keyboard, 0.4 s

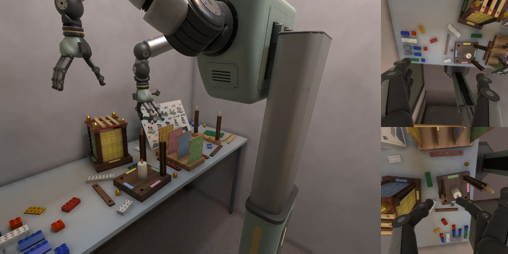R -211 304 927, 5 100 -4, 77 -6 -64, 45, tips 0 -32 145, 23 103 129, 0 31 147, -23 102 129. L -377 107 692, 0 100 1, 63 -1 77, 126, tips 0 76 145, 23 -74 147, 0 -74 147, -23 -74 147. Base. Camera 604, 1 34 94, 100 -4 0

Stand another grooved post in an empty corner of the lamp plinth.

R> d56 r24 w51 e10 z3
